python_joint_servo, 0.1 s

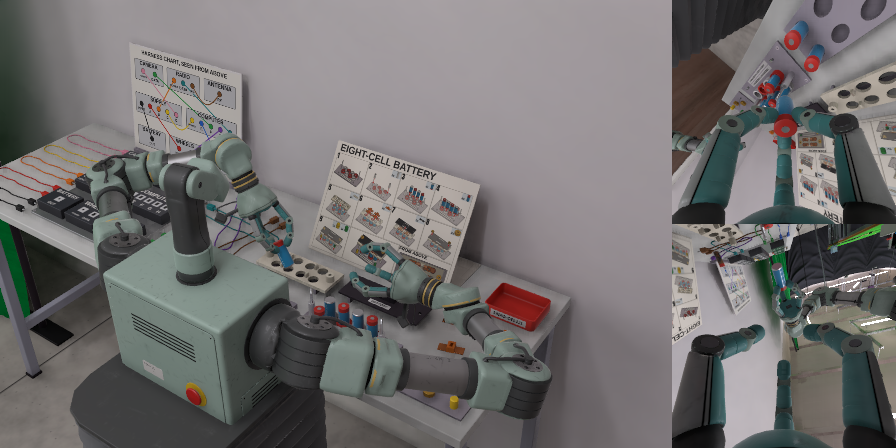R joints 66 54 -82 108 -19 42 23, 448 -50 230, 0 100 0, -70 0 71, 51, tips 0 -33 147, 29 16 146, -29 17 147. L joints 82 59 -73 113 -97 90 101, 443 189 194, -1 -53 -85, 26 82 -51, 20, tips 0 19 146, 14 -8 146, -17 -9 146. Torso joints 343. Base. Camera -717 -860 1263, 67 51 -55, 59 -81 -3
right.servo_j([1.143, 0.940, -1.427, 1.893, -0.326, 0.726, 0.397])
right.gripper.move(0.051)
right.move_thumb(0.000, -0.033, 0.147)
right.move_index(0.029, 0.016, 0.146)
right.move_middle(-0.029, 0.017, 0.147)
left.servo_j([1.432, 1.025, -1.282, 1.968, -1.698, 1.565, 1.764])
left.gripper.move(0.020)
left.move_thumb(0.000, 0.019, 0.146)
left.move_index(0.014, -0.008, 0.146)
left.move_middle(-0.017, -0.009, 0.146)
torso.move(0.343)
base.move(0.000, 0.000, 0.000)

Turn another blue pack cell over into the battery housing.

right.servo_j([1.146, 0.941, -1.427, 1.895, -0.325, 0.724, 0.400])
right.move_thumb(0.000, -0.034, 0.147)
left.servo_j([1.241, 1.054, -1.139, 1.953, -1.425, 1.291, 1.711])
left.gripper.move(0.005)
left.move_thumb(0.000, 0.004, 0.139)
left.move_index(-0.005, 0.003, 0.134)
left.move_middle(0.002, 0.002, 0.135)
torso.move(0.342)
